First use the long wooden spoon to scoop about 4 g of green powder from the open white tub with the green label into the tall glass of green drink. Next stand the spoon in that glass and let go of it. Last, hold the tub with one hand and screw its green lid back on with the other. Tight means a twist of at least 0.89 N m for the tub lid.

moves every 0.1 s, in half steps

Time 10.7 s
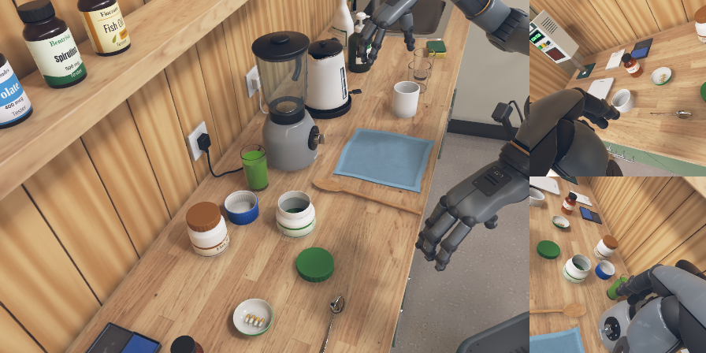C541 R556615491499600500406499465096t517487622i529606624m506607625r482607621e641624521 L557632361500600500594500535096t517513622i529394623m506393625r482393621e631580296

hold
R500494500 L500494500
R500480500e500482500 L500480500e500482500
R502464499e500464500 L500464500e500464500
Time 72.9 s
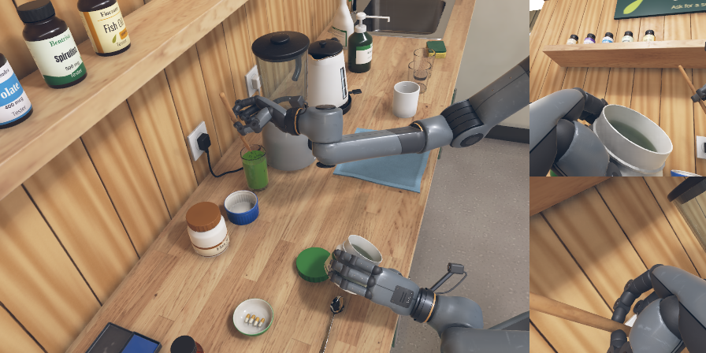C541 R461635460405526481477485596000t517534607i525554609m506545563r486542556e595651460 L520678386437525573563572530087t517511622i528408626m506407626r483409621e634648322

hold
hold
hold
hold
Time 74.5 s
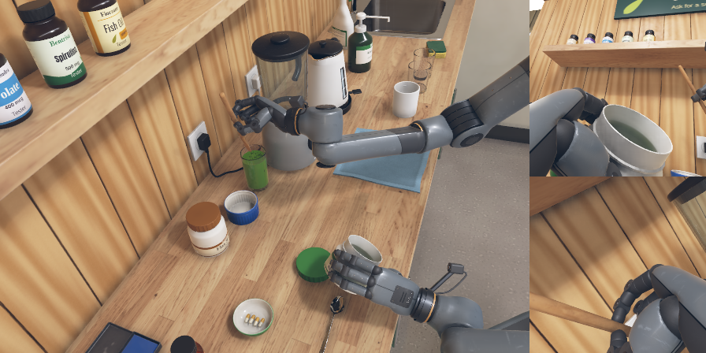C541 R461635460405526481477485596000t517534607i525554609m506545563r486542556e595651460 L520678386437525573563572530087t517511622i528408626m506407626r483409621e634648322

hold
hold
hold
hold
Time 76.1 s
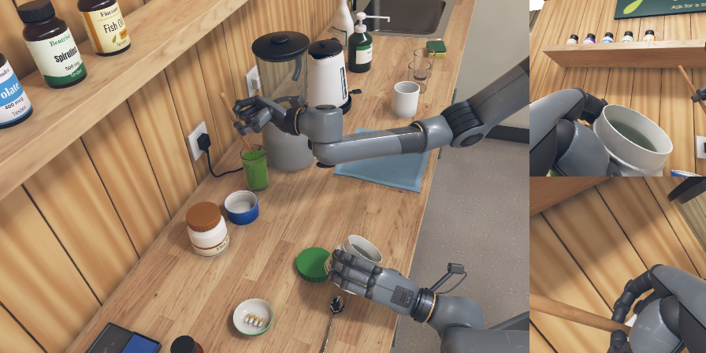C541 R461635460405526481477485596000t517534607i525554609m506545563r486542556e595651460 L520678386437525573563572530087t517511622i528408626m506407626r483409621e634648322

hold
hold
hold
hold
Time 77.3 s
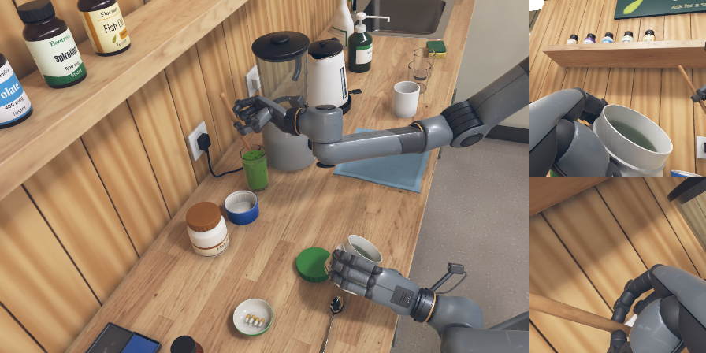C541 R461635460405526481477485596000t517534607i525554609m506545563r486542556e595651460 L520678386437525573563572530087t517511622i528408626m506407626r483409621e634648322

hold
hold
hold
hold
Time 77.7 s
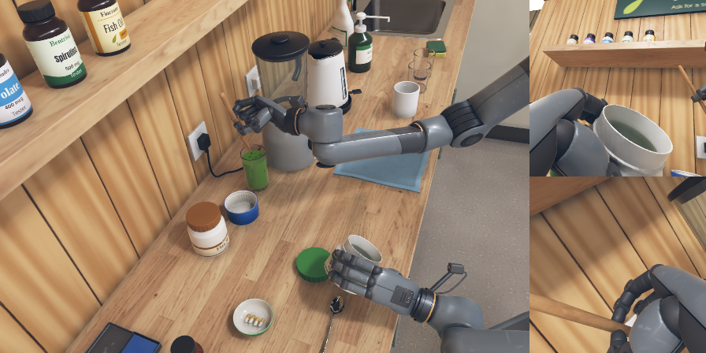C541 R461635460405526481477485596000t517534607i525554609m506545563r486542556e595651460 L520678386437525573563572530087t517511622i528408626m506407626r483409621e634648322

hold
hold
hold
hold
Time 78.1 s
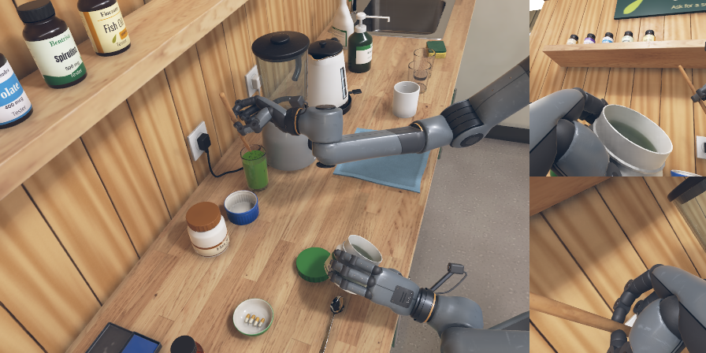C541 R461635460405526481477485596000t517534607i525554609m506545563r486542556e595651460 L520678386437525573563572530087t517511622i528408626m506407626r483409621e634648322

hold
hold
hold
hold
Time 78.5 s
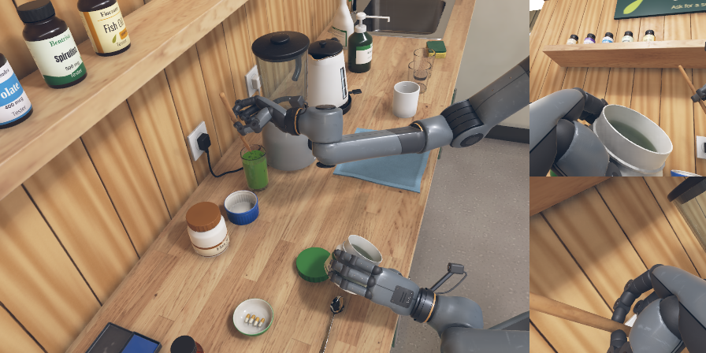C541 R461635460405526481477485596000t517534607i525554609m506545563r486542556e595651460 L520678386437525573563572530087t517511622i528408626m506407626r483409621e634648322

hold
hold
hold
hold
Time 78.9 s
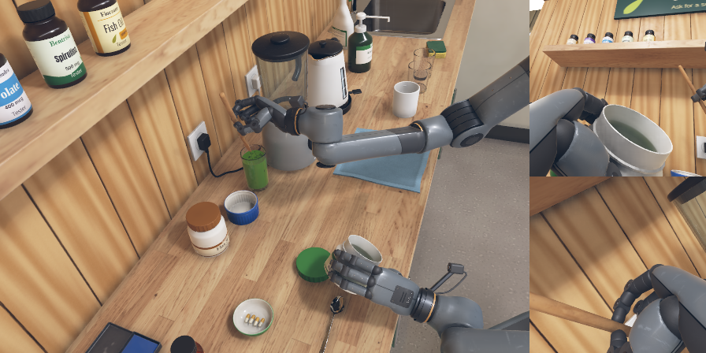C541 R461635460405526481477485596000t517534607i525554609m506545563r486542556e595651460 L520678386437525573563572530087t517511622i528408626m506407626r483409621e634648322

hold
hold
hold
hold
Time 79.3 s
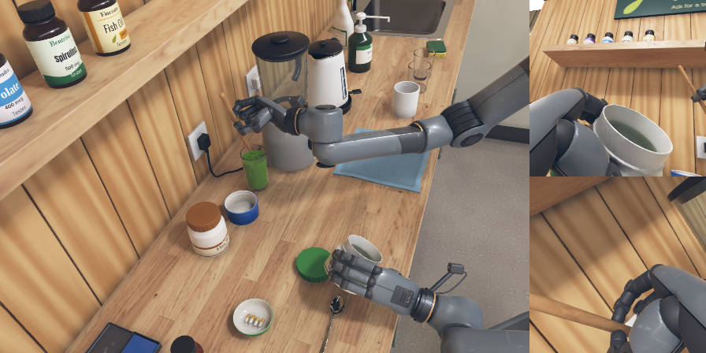C541 R461635460405526481477485596000t517534607i525554609m506545563r486542556e595651460 L520678386437525573563572530087t517511622i528408626m506407626r483409621e634648322

hold
hold
hold
hold
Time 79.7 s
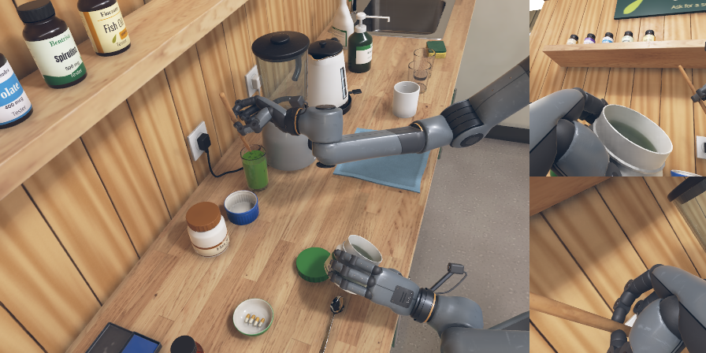C541 R461635460405526481477485596000t517534607i525554609m506545563r486542556e595651460 L520678386437525573563572530087t517511622i528408626m506407626r483409621e634648322

hold
hold
hold
hold
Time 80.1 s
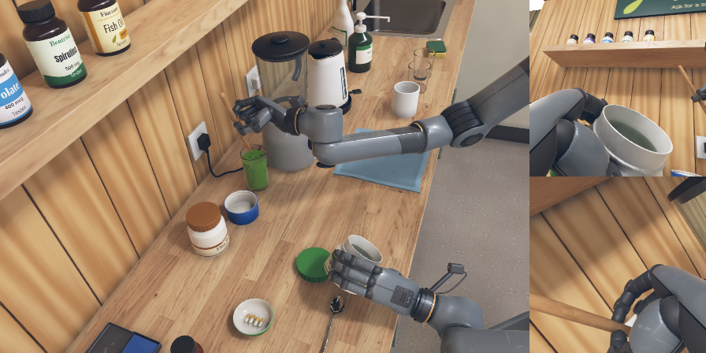C541 R461635460405526481477485596000t517534607i525554609m506545563r486542556e595651460 L520678386437525573563572530087t517511622i528408626m506407626r483409621e634648322

hold
hold
hold
hold
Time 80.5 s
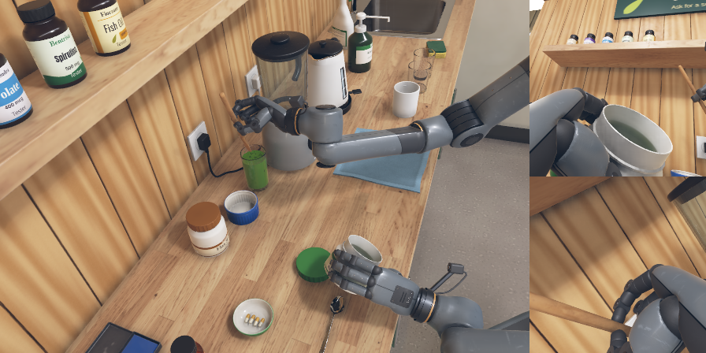C541 R461635460405526481477485596000t517534607i525554609m506545563r486542556e595651460 L520678386437525573563572530087t517511622i528408626m506407626r483409621e634648322

hold
hold
hold
hold
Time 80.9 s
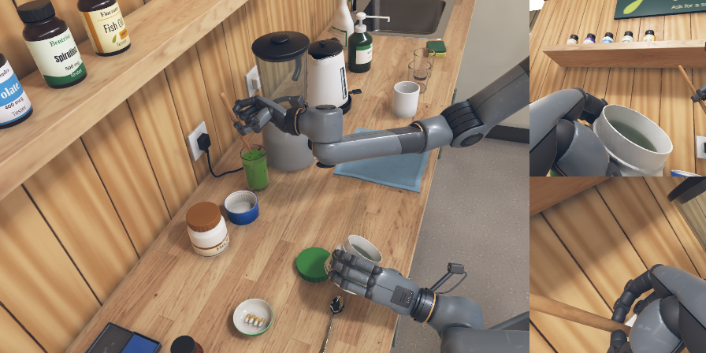C541 R461635460405526481477485596000t517534607i525554609m506545563r486542556e595651460 L520678386437525573563572530087t517511622i528408626m506407626r483409621e634648322

hold
hold
hold
hold
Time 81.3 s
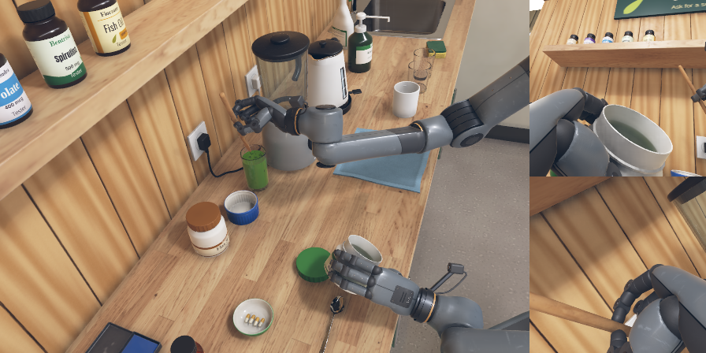C541 R461635460405526481477485596000t517534607i525554609m506545563r486542556e595651460 L520678386437525573563572530087t517511622i528408626m506407626r483409621e634648322

hold
hold
hold
hold
